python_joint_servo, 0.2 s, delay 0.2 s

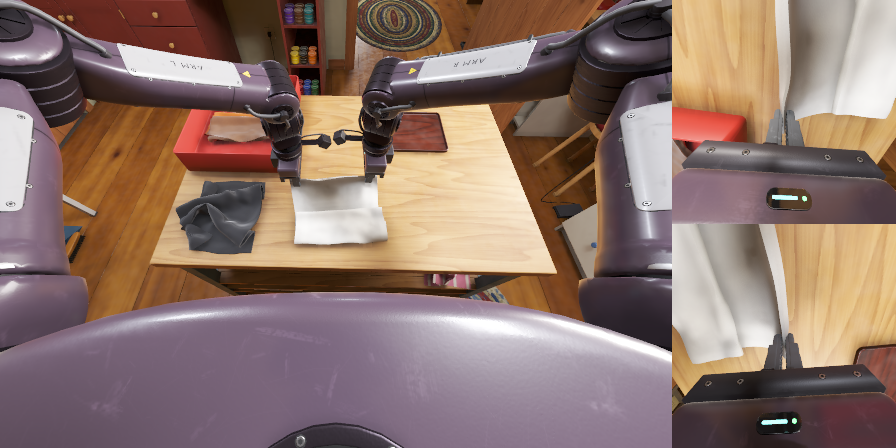R joints 103 16 -126 83 -58 14 68, 532 -93 64, 6 1 -100, 100 0 6, 5. L joints 104 20 -125 87 -59 12 67, 520 110 62, 6 0 -100, -100 0 -6, 5. Torso joints 711. Base. Head 0 63. Camera 99 0 605, 46 0 -89, 0 -100 0
right.servo_j([1.806, 0.278, -2.193, 1.444, -1.015, 0.243, 1.179])
right.gripper.move(0.005)
left.servo_j([1.809, 0.343, -2.187, 1.511, -1.024, 0.211, 1.174])
left.gripper.move(0.005)
torso.move(0.711)
base.move(0.000, 0.000, 0.000)
head.move(-0.001, 1.100)

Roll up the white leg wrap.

right.servo_j([1.920, 0.310, -2.170, 1.454, -1.036, 0.212, 1.154])
right.gripper.move(0.004)
left.servo_j([1.919, 0.324, -2.165, 1.491, -1.039, 0.188, 1.175])
left.gripper.move(0.004)
torso.move(0.709)
head.move(0.000, 1.099)
